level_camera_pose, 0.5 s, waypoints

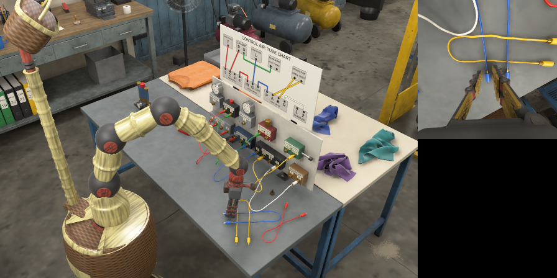R 77 1368 1220, -10 99 0, 1 0 -100, 26. Base. Camera 1394, -1 61 79, 100 2 0
R519842555490599500501500400026 B500500500

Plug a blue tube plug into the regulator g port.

R519843555
